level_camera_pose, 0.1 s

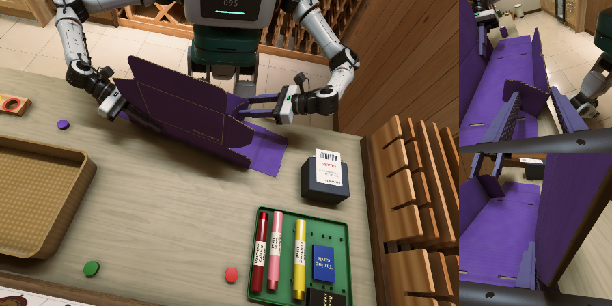R -176 654 442, 81 50 -30, -36 3 -93, 3. L 109 636 526, -82 50 29, 35 4 94, 54. Base. Camera 1555, 7 88 47, 100 -8 0
R456664361581550470464503407003 L527659381418550529535504594054 B500500500

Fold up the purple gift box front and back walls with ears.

R457664361582550470464503407000 L536658378418550527535507593054
